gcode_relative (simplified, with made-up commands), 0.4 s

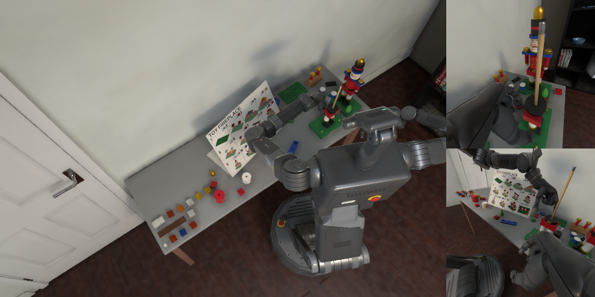R 271 -248 178, -37 34 -86, 68 73 0, 24, tips 15 20 124, 15 74 126, 7 43 74, -10 40 66, -22 39 59. L 483 -88 194, -19 -47 -86, -93 37 1, 48, tips 15 -3 124, 15 -91 126, 7 -43 74, -10 -41 66, -22 -39 60. Base. Camera -423 465 1684, 46 1 -89, -15 -99 -8

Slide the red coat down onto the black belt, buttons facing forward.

T1 G91 G1 X-0.1 Y0.9 Z0.3 A0.0 B0.0 C0.0 S24.0
T2 G91 G1 X-28.5 Y86.3 Z-25.1 A-9.2 B3.7 C1.2 S48.4
